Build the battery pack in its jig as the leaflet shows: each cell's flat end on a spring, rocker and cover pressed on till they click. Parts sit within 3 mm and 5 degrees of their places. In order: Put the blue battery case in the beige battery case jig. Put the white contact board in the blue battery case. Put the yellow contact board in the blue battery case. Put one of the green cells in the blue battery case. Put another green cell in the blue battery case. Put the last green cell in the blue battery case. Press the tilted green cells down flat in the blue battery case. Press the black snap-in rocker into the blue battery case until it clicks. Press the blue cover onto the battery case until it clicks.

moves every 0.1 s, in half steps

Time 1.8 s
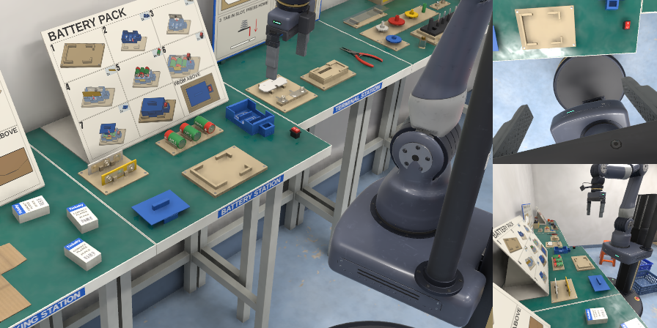C536 R533701610500600500553501585110e604627570

R501500501500500500486
R498512513500502500500
R492532534500506500500
R485554556500508500500
R482568570500512500500
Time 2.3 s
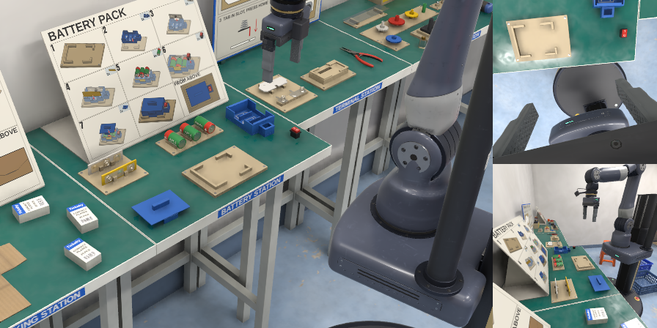C536 R531710619500600499557501582096e598627573

R481574575500514500500
R481576578500512500500
R480576577501512501500
R480576577503514500500
R481576575503514500500
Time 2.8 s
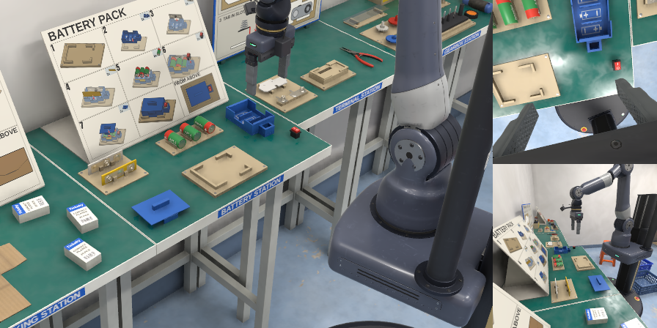C536 R525731640500600499567500574096e581631589

R481576578501512501500
R481574575501512501500
R481574573503514500500
R483568563503512500500
R487558549500508500500
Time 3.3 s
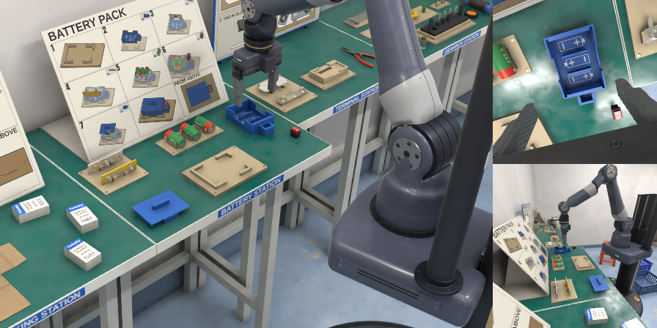C536 R520751659500600500575500566096e566641608

R491546535
R494536521501502501500
R498522510
hold
hold
hold
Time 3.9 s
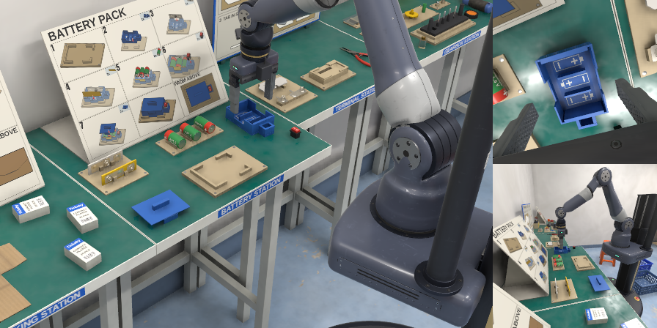C536 R519757663500600500576500565096e562646614

hold
hold
R501498499
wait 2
R501500499
R503512500
R501526501
R501532501
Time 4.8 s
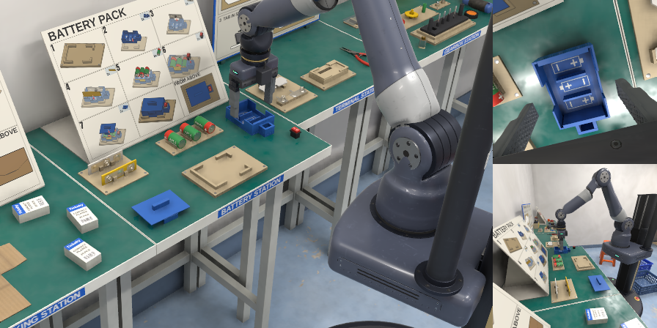C536 R519761663500600500576500565096e561648615

R500534500
R501532499
R501524499
R501518499
R501512499
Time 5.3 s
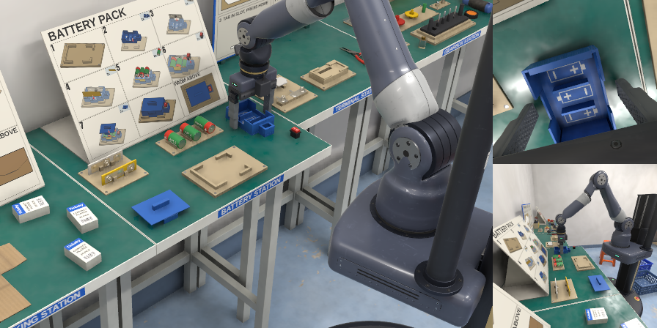C536 R519768663500600500576500565096e558651618

hold
hold
R501498501500500500460
R501498501500500500460
R501500499500500500460
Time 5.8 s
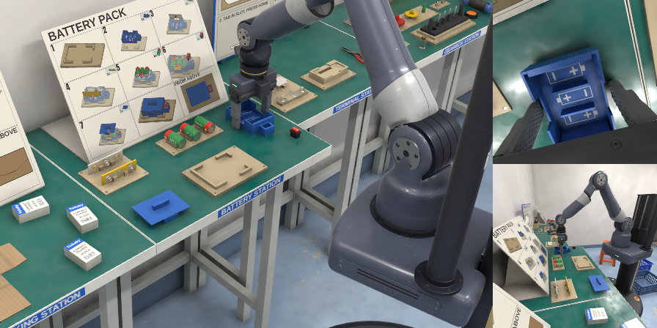C536 R519769663500600500576500565077e558651619

R501500499500500500468
hold
hold
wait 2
R501494499
R501490499
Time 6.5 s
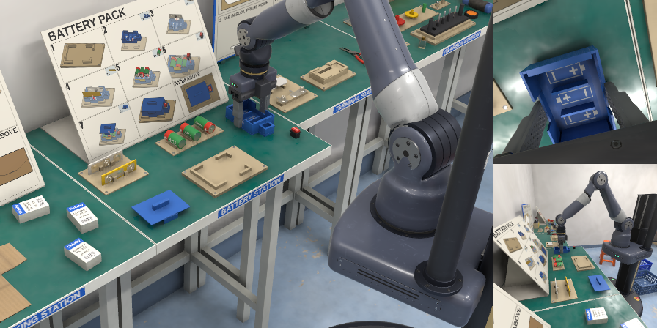C536 R519768663500600500576500565069e558651618

R501482499
R501476499500498500500
R498466491500482500500
R494460478500462500500
R489462454500446500500
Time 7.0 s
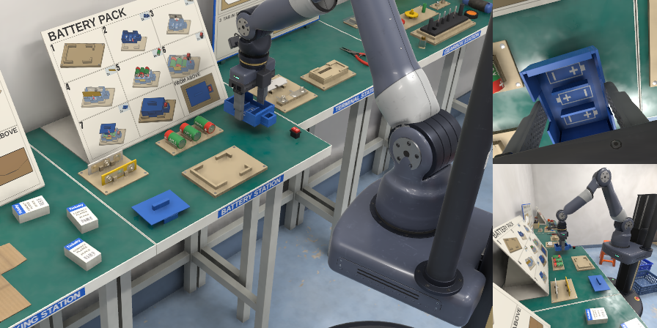C536 R518760660500600500562500579069e560647614

R481472431500434500500
R477482419500430500500
R477492416500430500500
R477496414500430500500
R477498414497430500500
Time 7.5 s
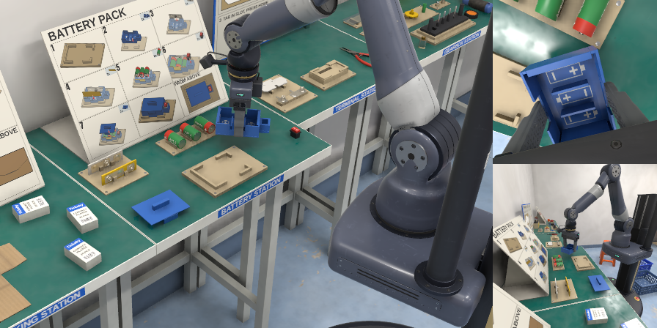C536 R512757637500600501500499600069e560641602

R477498414497430500500
R477500416500430500500
R479500425500430500500
R483500432497434500500
R485502441497448500500
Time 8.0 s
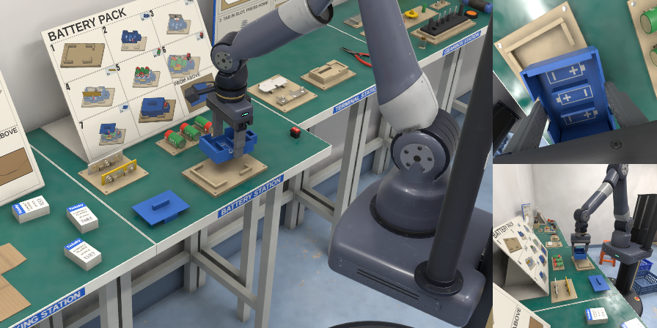C536 R505758616500600500439500579069e558639592

R487504452499464501500
R492508467500480500500
R496510480500494500500
R499512490
R502512496
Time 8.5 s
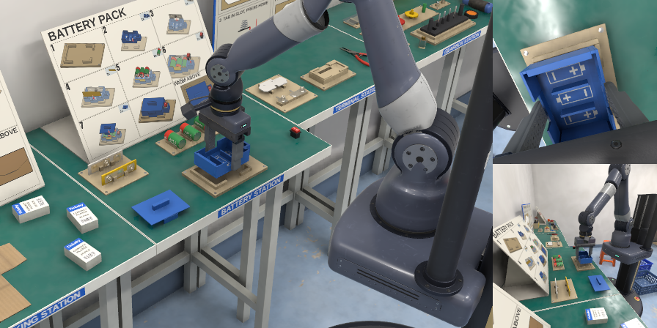C536 R504761609500600500430500571069e556640589

R501508499
R501502501
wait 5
R501498501
hold
hold
hold
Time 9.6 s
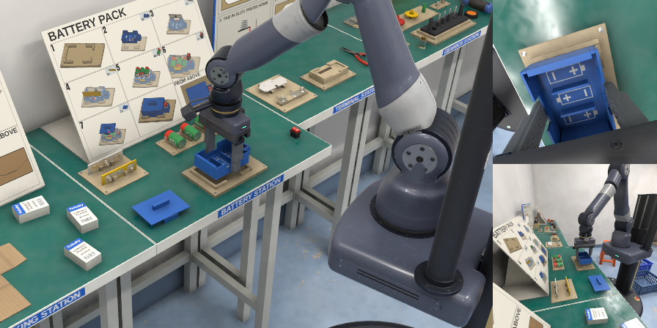C536 R503761610500600500430500571069e555640589

R499508499501500501500
R496516498
R497514500
R500508500
R501506501
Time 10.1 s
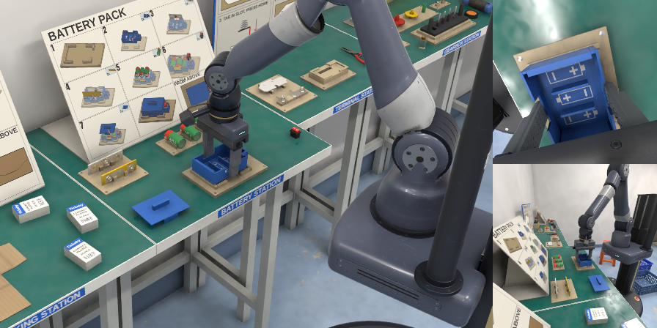C536 R503764609500600501430499571069e553642590

R503506500
R503506500
R503508500
R503512500
R503514500
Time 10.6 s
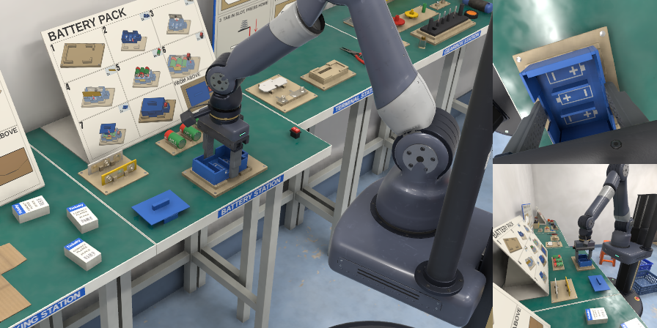C536 R503765609499600499430499571069e552642590

R503512500
R503510500
hold
hold
R503498500
R503490500
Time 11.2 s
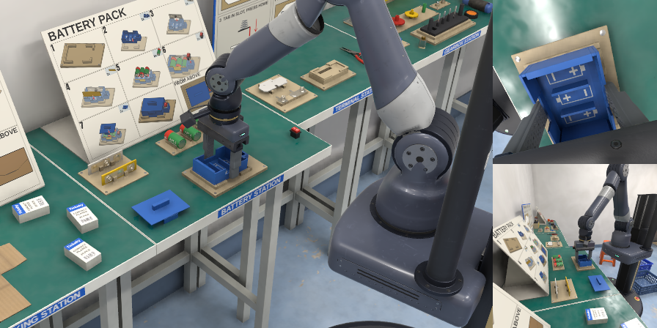C536 R503765610500600500430499571069e552642590

R501484499
R500486500
R501492501
hold
hold
hold
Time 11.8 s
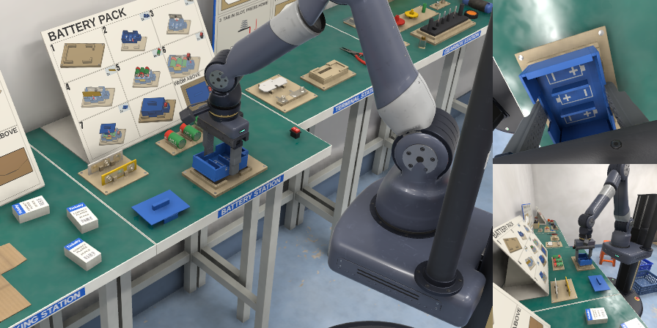C536 R503763609500600501430499571069e554641590

R505500503504502499500
R508500506507502496500
R505502506
R503506503
R503506500
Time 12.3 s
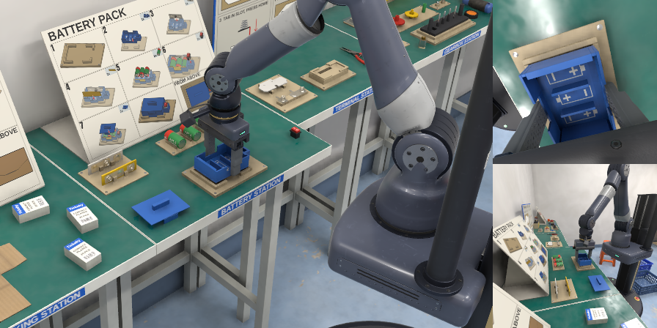C536 R504764611502600504430498572069e553642589

R503506500
R503506500
R501506499
R501506499
R503506500
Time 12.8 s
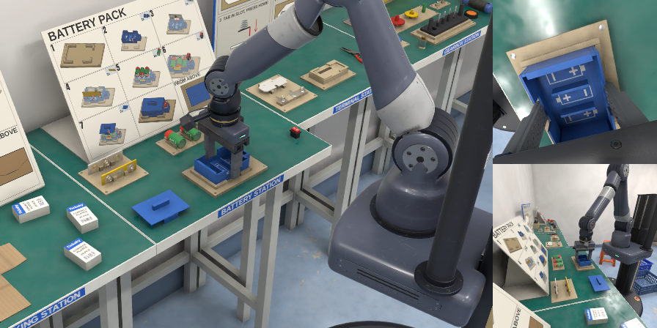C536 R504766610502600504430498572069e552643590

R503504500
hold
hold
R500502500499500501515
hold
hold
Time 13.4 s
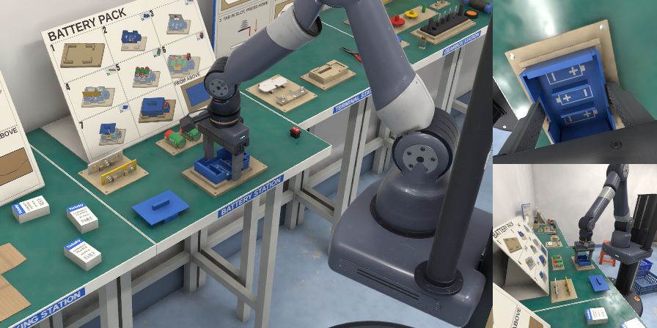C536 R503767610502600504430499572081e551643590

R503498500
R503492500500500500500
R501480501
R500466500
R503454500
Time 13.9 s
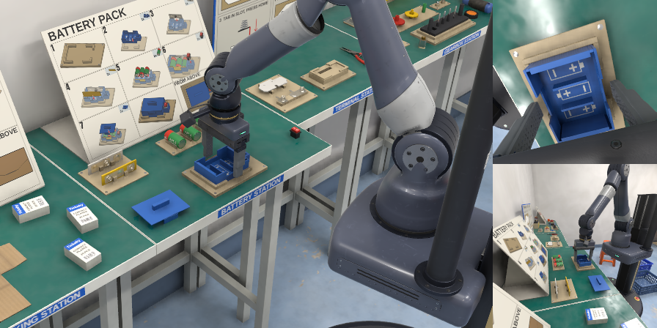C536 R504763610502600504430499572084e554641589

R489452499500500500460
R466458501500500500460
R436470500499500501460
R409482500499500501460
R397494501499500501460
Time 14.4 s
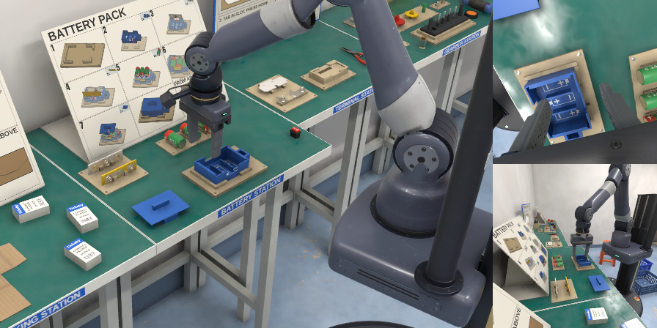C536 R490753610501600503430499572055e551643588

R391500501499500501462
R391500501499498501500
R391500501
R395500499497500503500
R398502500
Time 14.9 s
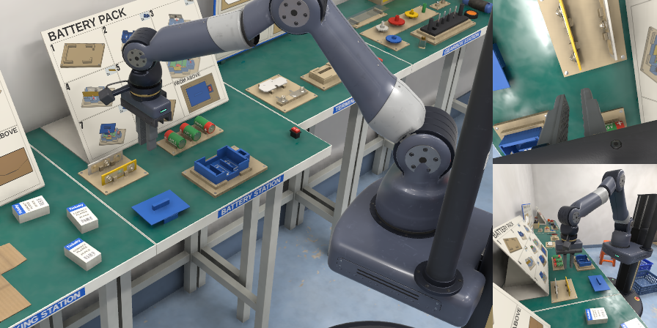C536 R460753611501600501430500571017e532659590

R406504500
R422506500500500503500
R442510501
R463516501
R480514502
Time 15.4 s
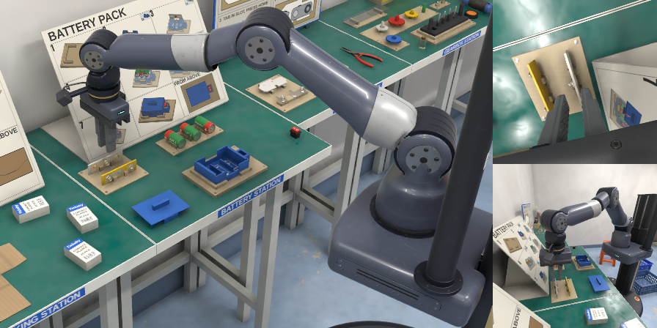C536 R440756611501600500430500571017e520678591

hold
hold
hold
hold
R504510499499500501500
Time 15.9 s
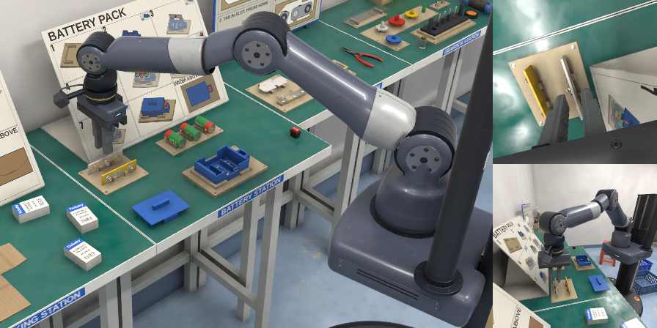C536 R439757611500600500430500571017e519680591

R506522498
R506526498
R501522499
R503516500
R503508500
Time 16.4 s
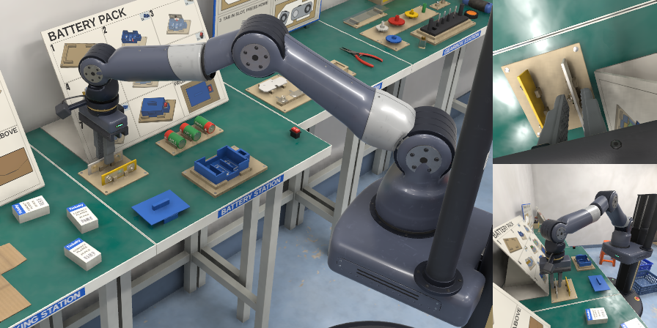C536 R440763610500600500430500571017e518681591

hold
hold
R501498501500500500482
hold
hold
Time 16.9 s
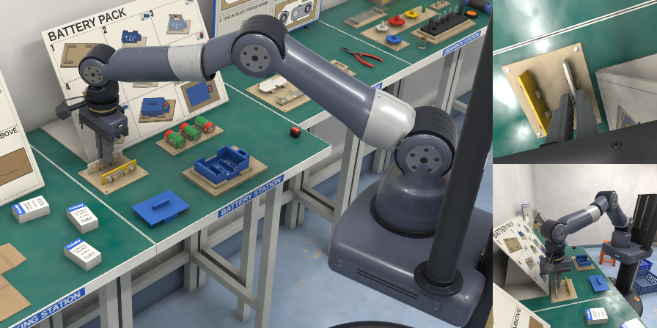C536 R440763610500600500430500571004e518681591

hold
hold
hold
R503496500
R503486500
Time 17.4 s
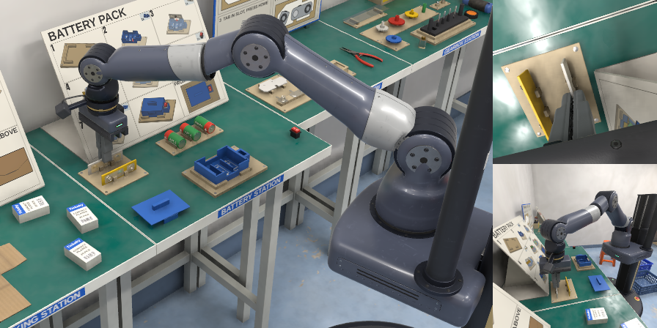C536 R440763610500600500430500571001e518681591

R503472500
R504462502
R515454502
R535452504
R565458507
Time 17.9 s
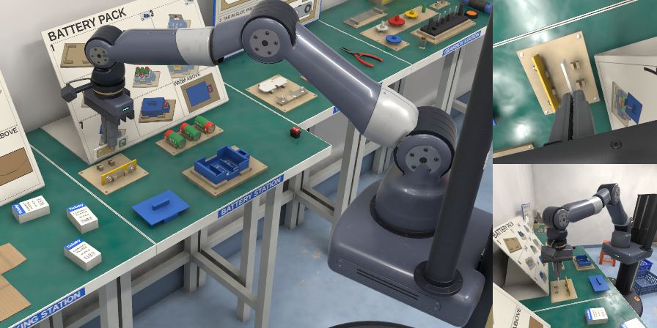C536 R445752611499600500430500571001e522673591

R590472508
R601484509
R606492511
R606496511
R606498511
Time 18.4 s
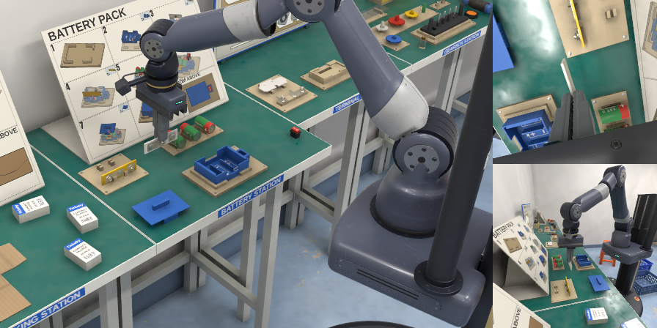C536 R473750613499600500430499571001e540651591

R601498509
R596498509
R582500508
R568504507
R549508504
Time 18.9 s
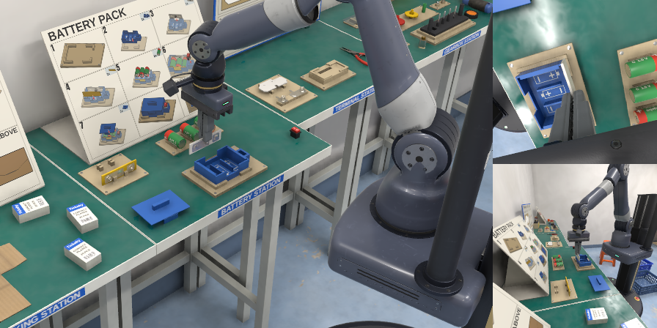C536 R495751615499600500430500571001e555641590

R531510502
R515512502
R506514500
hold
hold
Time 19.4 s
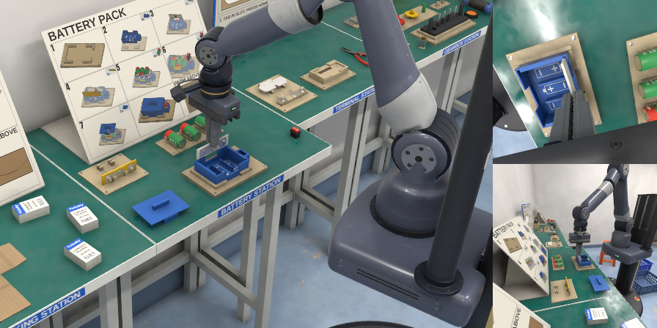C536 R498754615500600500430500571001e556640591

R501498501
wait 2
R501502499
R501506499499502501500
R501508499
R503508500
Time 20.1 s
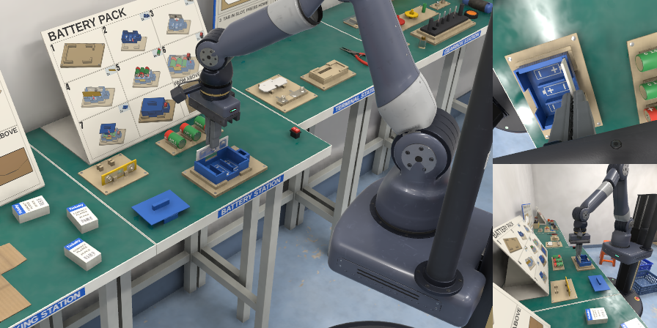C536 R498755615499600499431500572001e555641591

R503506500
R501504501
hold
hold
R501500499
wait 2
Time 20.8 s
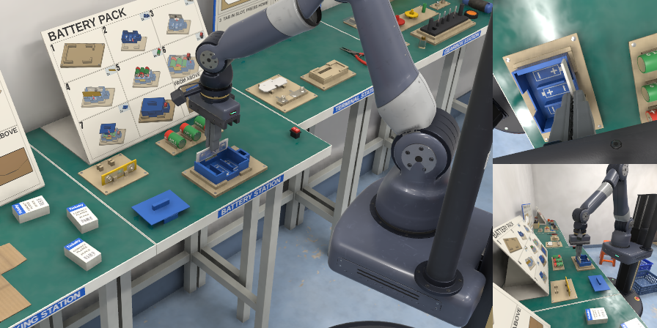C536 R498756615499600499430500572001e554641591

hold
R503508500
R503518500
R503522500
R500520500
R503514500
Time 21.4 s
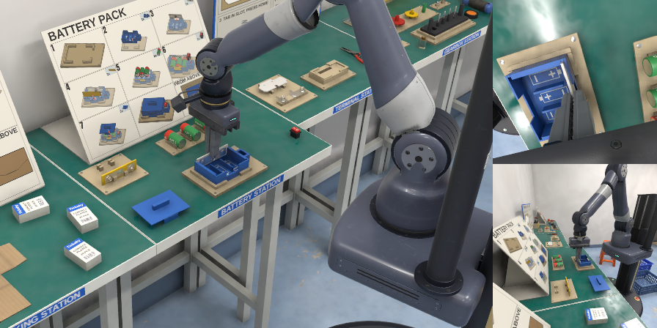C536 R498761615499600499430500572001e552643592

R503508500
R503504500
hold
hold
R501500499500500500515
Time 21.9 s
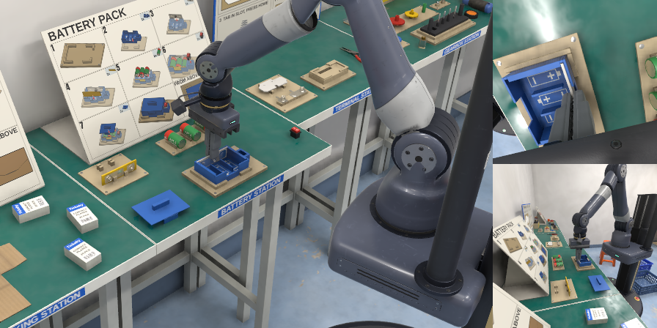C536 R498762615499600500430500572001e551643593

R501500499500500500508
hold
hold
R501496501
R501490501
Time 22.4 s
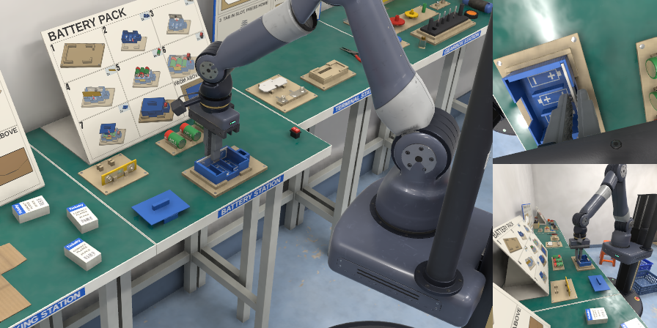C536 R498762615499600500430500572009e551643592

R501484501
R501478501
R489472496500500500509
R469468490
R443472484
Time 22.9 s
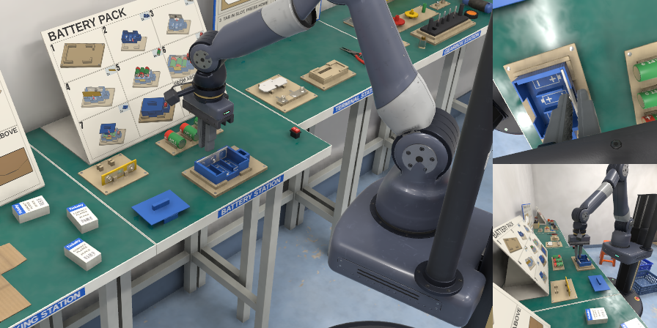C536 R493755614499600500430500572009e553642591

R416482478
R400492471
R397498468
R400500471500498500500
R404502473
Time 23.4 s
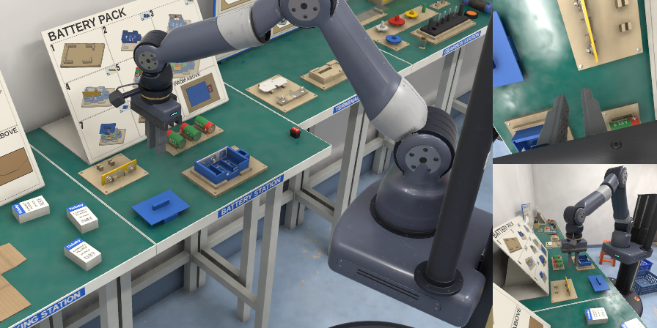C536 R465753606500600500430500571018e538653588

R414504475
R428508479
R447512485
R465516491
R482512495
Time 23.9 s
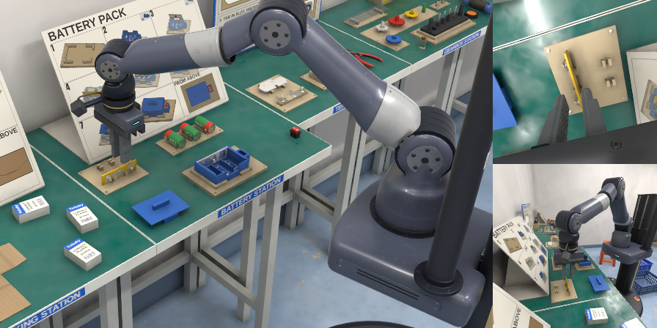C536 R449757602500600500430500571018e526666587

hold
hold
R501498501
hold
hold
R503510500
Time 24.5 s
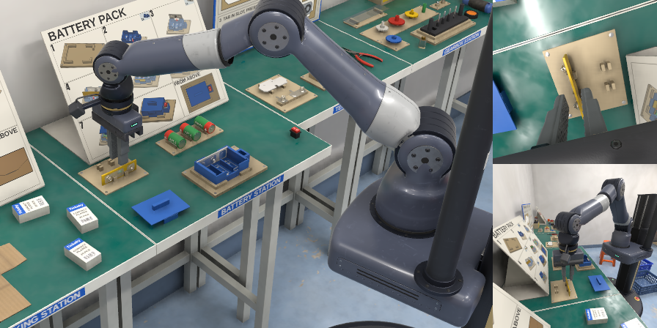C536 R448757602500600500430500571018e525668587

R500522500
R500526500500502500500
R503522500
R503516500
R503508500
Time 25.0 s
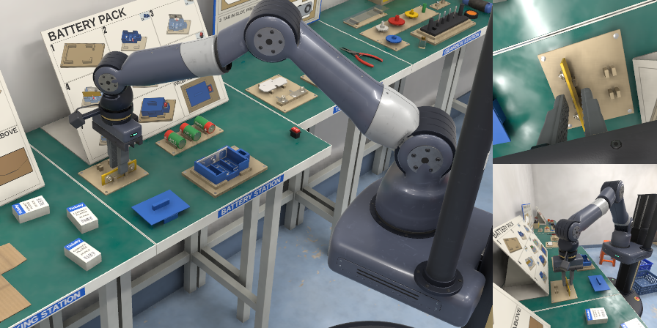C536 R448763602500600500430500572018e523670587

R503502500
hold
R503498500500500500482
hold
hold
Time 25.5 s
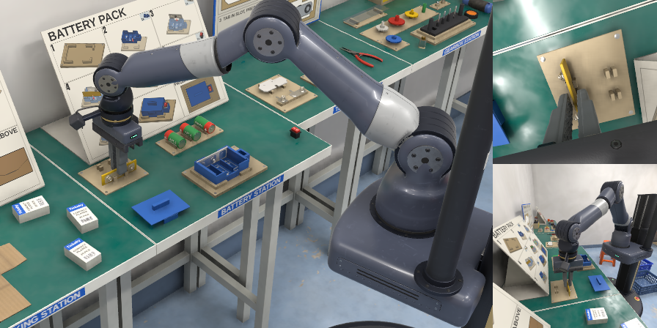C536 R448764602500600500430500572005e523671587

hold
hold
hold
hold
hold
R501492501
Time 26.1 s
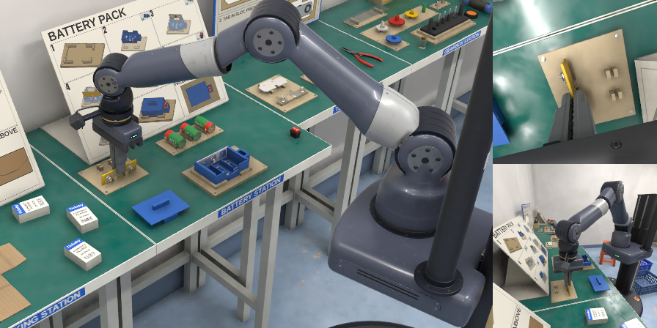C536 R448764602500600500430501572002e523671587

R501482501
R501470501
R501464501501502501500
R506464500501520501500
R510468499500540500500
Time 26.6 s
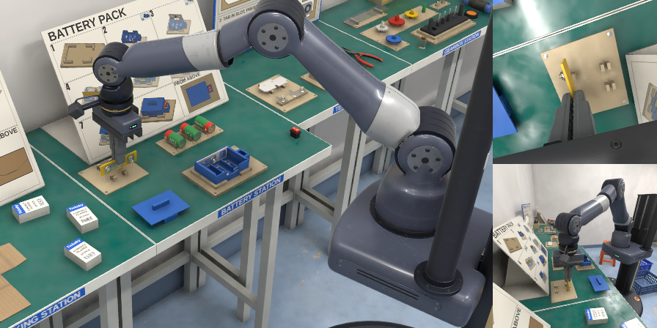C536 R448757602500600500435500576002e525667587

R521468500500556500500
R534472502500568500500
R547474504500574500500
R553482506500574500500
R558488505500574500500
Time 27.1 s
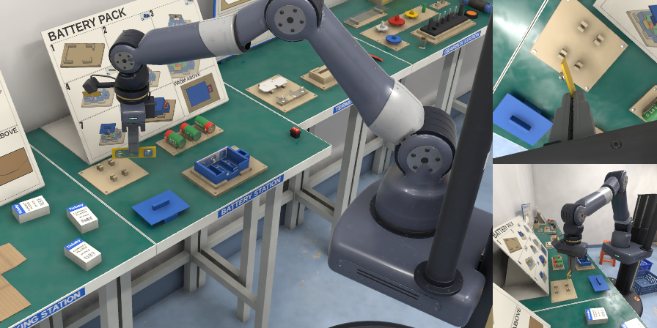C536 R458750602500600500492500600002e533658586

R559492504500574500500
R561496502500574500500
R561498502500574500500
R561498502500574500500
R559496504500574500500
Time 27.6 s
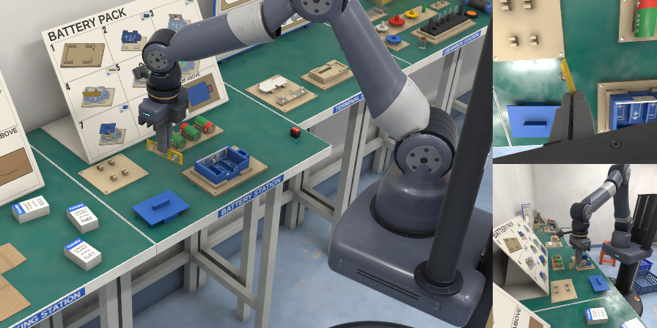C536 R474750603500600500559500580002e543648586

R559496504500574500500
R559498504500574500500
R559498504500574500500
R558498502500574500500
R556498503500572500500
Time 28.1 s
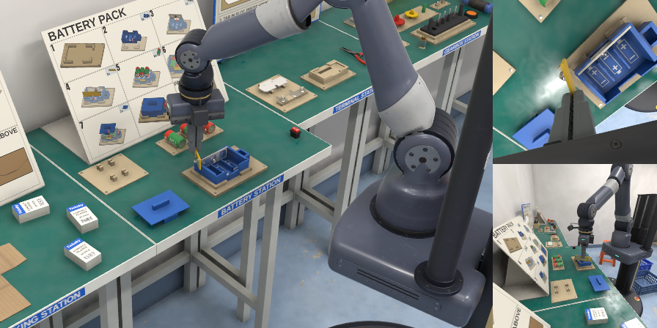C536 R490750603500600500597500522002e554641585

R554498503500574500500
R549498502500574500500
R545500503500574500500
R540502502501574499500
R535502501501570499500
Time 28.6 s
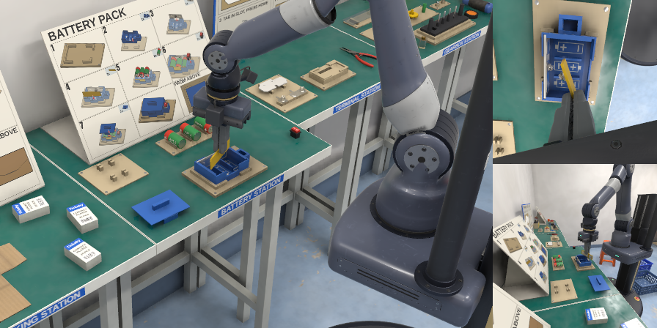C536 R503750604500600500588500453002e562636585

R528502502500554500500
R524504503500538500500
R518506503500520500500
R513506499
R506510500
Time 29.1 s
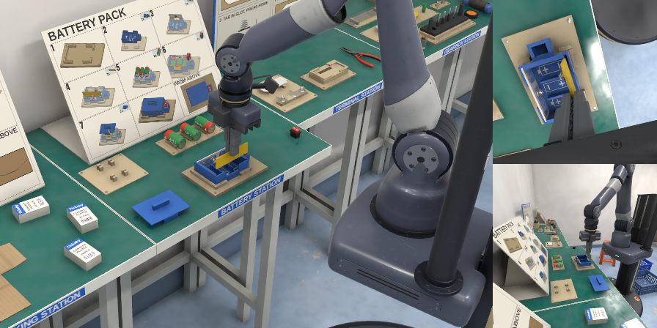C536 R508752604501600500570499428002e564635584

R503512500
R501508501
hold
hold
hold
R503506500
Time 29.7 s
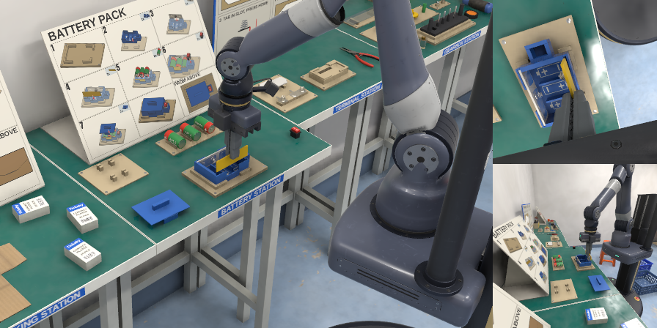C536 R508754604501600500570499429002e563636585

R503510500501500501500
R503510500
R501506499
R500506500
R501506501
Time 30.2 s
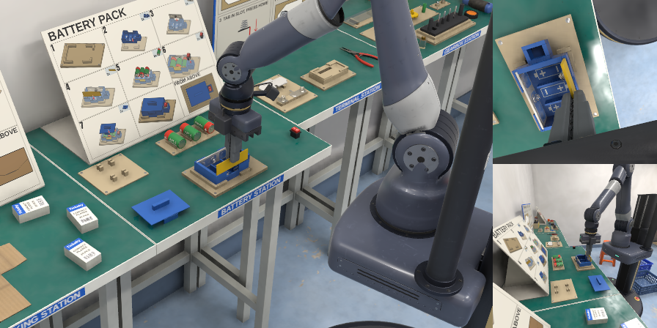C536 R509756604500600500570500429002e562636585

hold
hold
R501498501
R501492501
R500488500
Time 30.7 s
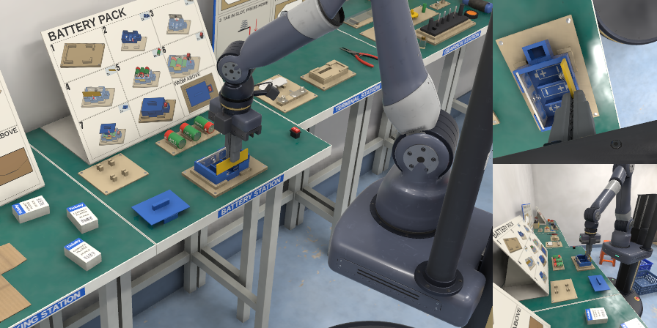C536 R509755604500600500570500429002e563636585

R503490500
R503494500
hold
hold
hold
R501504501
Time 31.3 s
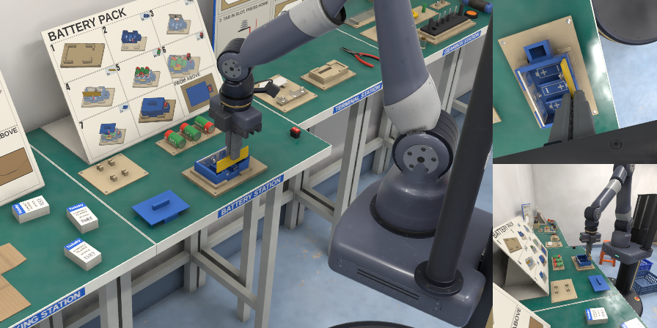C536 R509754604500600500570500429002e564635585

R501508501501500499500
R500508500
R500506500
R501506501
R503506500
